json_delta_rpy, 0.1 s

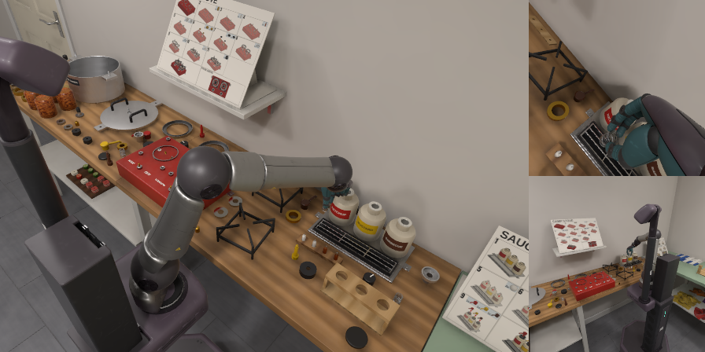R 547 -193 180, -1 1 -100, 95 31 -1, 13, tips 14 31 124, 24 60 126, 6 59 125, -10 43 56, -22 42 51. Base. Camera -200 -519 942, 60 46 -65, 64 -77 5

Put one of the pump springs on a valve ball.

{"arm": {"position": {"x": 23.9, "y": -1.7, "z": 0.7}, "rotation": {"roll": -0.1, "pitch": 0.0, "yaw": -3.0}, "grip": 0.00}}
